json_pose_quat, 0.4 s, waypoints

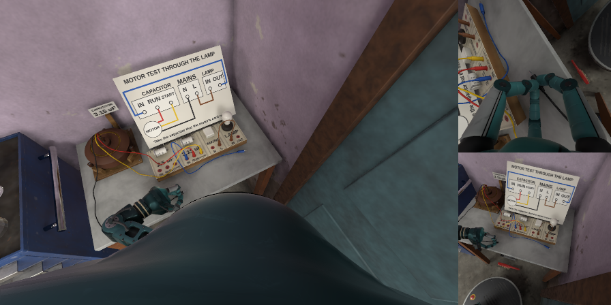R 337 220 35, 51 -40 -76, -59 49 -65, 0, tips 0 -1 144, 10 6 150, -11 6 150. Camera 96 6 818, 49 4 -87, 8 -100 0
{"arm": {"position": [0.337, 0.220, 0.035], "rotation": [0.152, -0.403, 0.848, -0.308], "gripper": 0.000, "thumb": [0.000, -0.001, 0.144], "index": [0.010, 0.006, 0.150], "middle": [-0.011, 0.006, 0.150]}}

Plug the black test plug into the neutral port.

{"arm": {"position": [0.386, 0.197, 0.066], "rotation": [0.205, -0.249, 0.930, -0.174], "gripper": 0.008, "thumb": [0.000, 0.004, 0.141], "index": [-0.015, -0.008, 0.131], "middle": [0.014, -0.008, 0.132]}}
